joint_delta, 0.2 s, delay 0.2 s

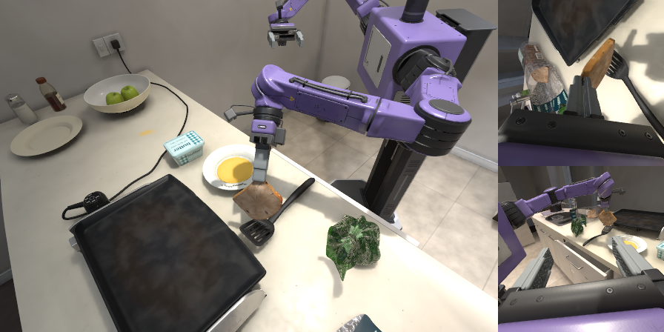R joints 144 45 27 113 61 -70 76, 437 -57 268, -14 99 -7, 99 14 6, 94. L joints 113 71 74 99 5 132 -40, 522 534 187, 14 70 -70, -14 -69 -71, 2. Torso joints 748. Camera 493 931 622, 9 -70 -71, -100 -6 -7

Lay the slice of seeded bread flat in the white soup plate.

R500500500500500500500500 L439402559505569401516503
